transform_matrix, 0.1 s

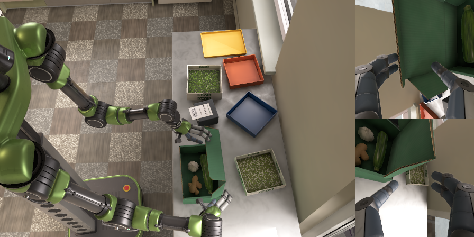R 673 -233 232, 51 69 -51, 65 7 75, 63, tips 0 -41 145, 12 40 147, -12 40 147. L 645 34 265, 79 -40 -47, -43 20 -88, 63, tips 0 41 146, 12 -38 146, -12 -39 146. Base. Camera 512 -622 1634, 2 50 -87, 99 -12 -5
right matrix: -0.555 0.653 0.515 0.673 0.720 0.068 0.691 -0.233 0.417 0.754 -0.508 0.232; gripper: 0.063; thumb: 0.000 -0.041 0.145; index: 0.012 0.040 0.147; middle: -0.012 0.040 0.147
left matrix: -0.443 -0.429 0.787 0.645 -0.896 0.196 -0.398 0.034 0.017 -0.882 -0.472 0.265; gripper: 0.063; thumb: 0.000 0.041 0.146; index: 0.012 -0.038 0.146; middle: -0.012 -0.039 0.146
base: 0.000 0.000 0.000

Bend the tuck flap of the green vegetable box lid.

right matrix: -0.555 0.653 0.515 0.674 0.720 0.068 0.691 -0.233 0.416 0.754 -0.508 0.232; gripper: 0.064; middle: -0.012 0.039 0.147
left matrix: -0.539 -0.527 0.657 0.650 -0.833 0.222 -0.506 0.072 0.121 -0.820 -0.559 0.280; thumb: 0.000 0.041 0.145; index: 0.012 -0.039 0.146; middle: -0.012 -0.040 0.146
